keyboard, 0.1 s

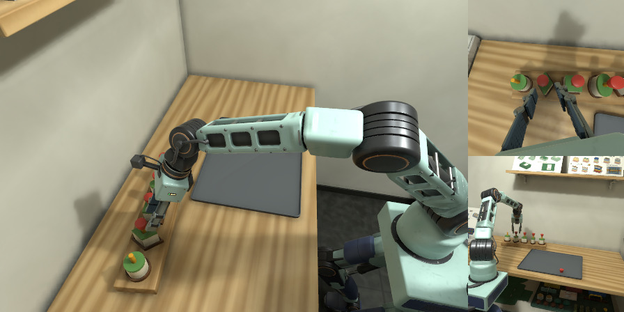R -207 633 402, -44 89 -10, -21 0 98, 45. Base. Camera 1606, 1 71 70, 100 -1 0

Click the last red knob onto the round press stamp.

> d19 r2 w11 z7
